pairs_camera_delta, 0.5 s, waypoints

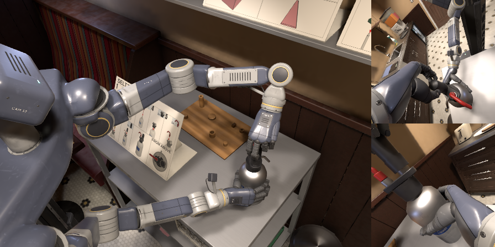R 242 197 1074, 52 -41 75, 85 29 -43, 90, tips 16 -10 123, 22 95 125, 5 95 126, -11 95 123, -26 90 109. L 219 79 926, 11 70 71, 49 -66 57, 26, tips 16 -26 125, 24 -66 125, 6 -67 125, -10 -42 57, -22 -42 51. Base. Camera 1902, -11 -69 -71

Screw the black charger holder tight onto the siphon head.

R: position x=-1 y=+5 z=+7 rotation rx=-0.2 ry=-0.8 rz=+0.4 grip=-15 thumb thumb_x=-4 thumb_y=+44 thumb_z=+2 index index_x=-1 index_y=-25 index_z=+0 middle middle_x=+0 middle_y=-20 middle_z=-2 ring ring_x=+0 ring_y=-8 ring_z=+1 little little_x=+0 little_y=-3 little_z=+1 | L: position x=+0 y=+0 z=+1 rotation rx=-5.0 ry=-33.7 rz=-34.3 grip=+12 thumb thumb_x=+0 thumb_y=+6 thumb_z=+0 index index_x=+0 index_y=-7 index_z=+0 middle middle_x=+0 middle_y=-5 middle_z=+0 ring ring_x=+0 ring_y=+1 ring_z=+3 little little_x=+0 little_y=+2 little_z=+4 | base forward=+0 left=+0 turn_left=+0.0
